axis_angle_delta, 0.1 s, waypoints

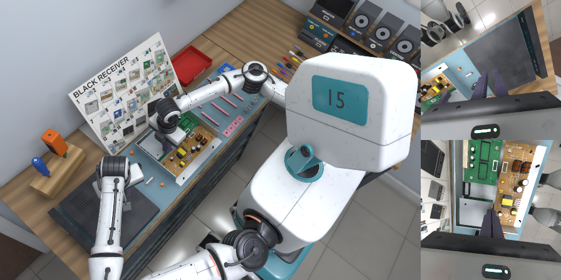R 470 75 79, 0 -1 -100, -100 -5 0, 1. L 429 313 144, 8 -3 -100, 30 95 0, 19. Base. Camera 108 455 1109, 23 -44 -87, -75 -65 14

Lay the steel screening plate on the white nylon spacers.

right position: 0.0 0.0 -0.7; rotation: 0.40 0.22 -0.89 0.6; gripper: 0.0
left position: 0.0 0.0 0.0; rotation: -0.71 0.54 -0.45 0.4
base: 0.0 0.1 0.0
